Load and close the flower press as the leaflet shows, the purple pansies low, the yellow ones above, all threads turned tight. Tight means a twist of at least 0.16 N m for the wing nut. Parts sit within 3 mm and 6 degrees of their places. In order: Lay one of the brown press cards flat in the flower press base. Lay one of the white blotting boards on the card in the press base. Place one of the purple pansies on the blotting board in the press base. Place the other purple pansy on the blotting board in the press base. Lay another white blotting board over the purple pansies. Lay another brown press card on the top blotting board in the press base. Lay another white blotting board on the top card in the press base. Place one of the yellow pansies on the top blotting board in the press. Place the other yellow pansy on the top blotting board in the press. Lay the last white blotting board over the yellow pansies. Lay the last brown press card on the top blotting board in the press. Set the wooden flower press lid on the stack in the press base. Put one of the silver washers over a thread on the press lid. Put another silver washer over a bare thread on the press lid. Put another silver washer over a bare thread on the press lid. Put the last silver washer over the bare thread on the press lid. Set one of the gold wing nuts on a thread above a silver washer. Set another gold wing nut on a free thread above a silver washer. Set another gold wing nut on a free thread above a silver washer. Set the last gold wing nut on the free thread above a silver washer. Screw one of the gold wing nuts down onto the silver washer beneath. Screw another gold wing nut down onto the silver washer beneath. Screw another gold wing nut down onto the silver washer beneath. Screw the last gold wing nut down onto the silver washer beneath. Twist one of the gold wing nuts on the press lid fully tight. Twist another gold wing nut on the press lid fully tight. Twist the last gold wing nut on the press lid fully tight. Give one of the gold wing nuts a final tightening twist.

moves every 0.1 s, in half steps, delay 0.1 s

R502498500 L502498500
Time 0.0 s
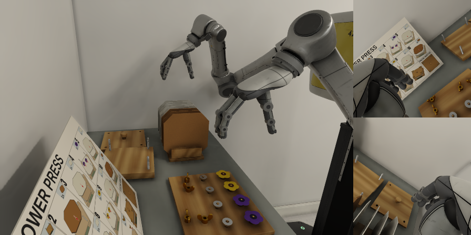C519 R504540494500600500401500488103t509490633i525612635m507613635r489613631e569557537 L542550372500600500599500512104t509510633i525388635m506387635r489387631e603556317

B502504499
B508513496
B515526492
B522538489
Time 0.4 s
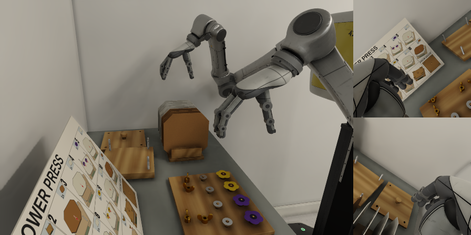C519 R503540492500600499401500489103t509490633i525612635m507613635r489613631e568557532 L539549369500600499599500510104t509510633i525388635m506387635r489387631e599556312

B527547487
B530552486
B530553485
B529549486
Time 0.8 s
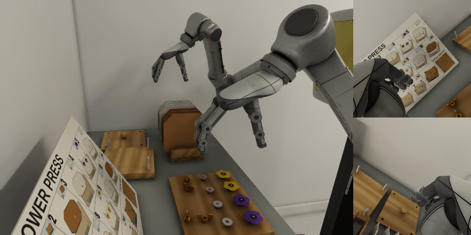C519 R495540474500600500400500493103t509490633i525612635m507613635r489613631e562557514 L526550350501600500600499507104t509510633i525388635m506387635r489387631e585556293

B525543488
B519534491
B512522494
hold
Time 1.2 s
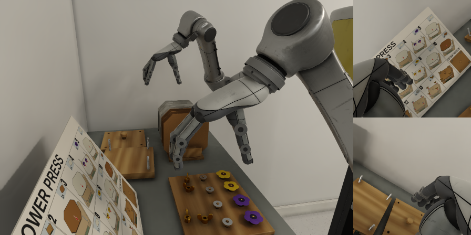C519 R489540463500600500400500496103t509490633i525612635m507613635r489613631e557557501 L517550338501600501600499504104t509510633i525388635m506387635r489387631e573556279

hold
hold
hold
hold
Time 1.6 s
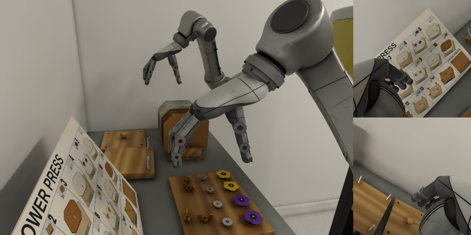C519 R490540465500600500400500496103t509490633i525612635m507613635r489613631e557557501 L517550340500600500600500503104t509510633i525388635m506387635r489387631e573556279

hold
hold
hold
hold
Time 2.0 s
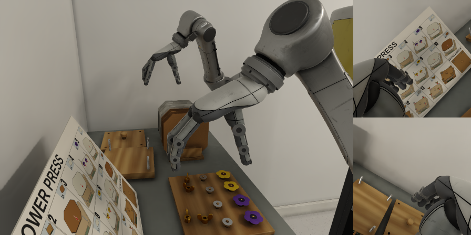C519 R489540464500600500400500496103t509490633i525612635m507613635r489613631e557557501 L517550339500600500600500504104t509510633i525388635m506387635r489387631e573556279

R502496498
R497490484502494502500
R489478463502486506500e482476503
R482466441505476510500e472458508
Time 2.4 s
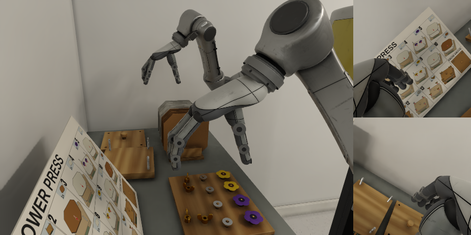C519 R488538460498600501400499492103t509490633i525612635m507613635r489613631e555555501 L517550339500600500600500504104t509510633i525388635m506387635r489387631e573556279

R480456421507468512500e463442509
R483450401509462513500e454426507
R488448387509458513500e450410508
R496450382511454511500e453396509
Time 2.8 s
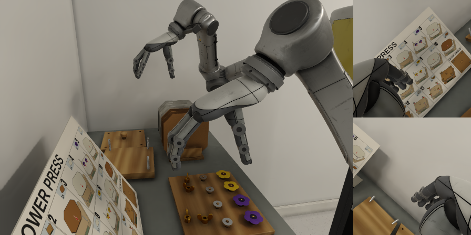C519 R483529441489599507406492466103t509490633i525612635m507613635r489613631e546539503 L517550339500600500600500504104t509510633i525388635m506387635r489387631e573556279

R504458383511452507500e457382511
R512470393510454503500e465372513
R520480410510458499500e475364514
R521488432510464495500e487362515
